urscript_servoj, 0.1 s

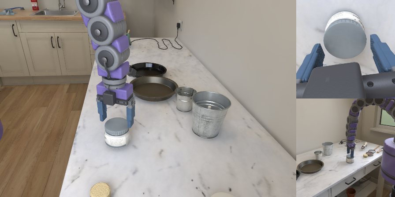R joints 6 19 -22 25 56 9 91, 506 84 89, 0 0 -100, -93 38 0, 85. Torso joints 272. Base. Camera 561 -482 487, 7 87 -49, 100 -6 3
servoj([0.1128, 0.3246, -0.3820, 0.4343, 0.9805, 0.1613, 1.5960])
rq_move(25)
set_torso([0.272])
set_base([0.000, 0.000, 0.0000])

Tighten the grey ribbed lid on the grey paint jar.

servoj([0.1132, 0.3248, -0.3828, 0.4340, 0.9801, 0.1613, 1.5977])
rq_move(92)
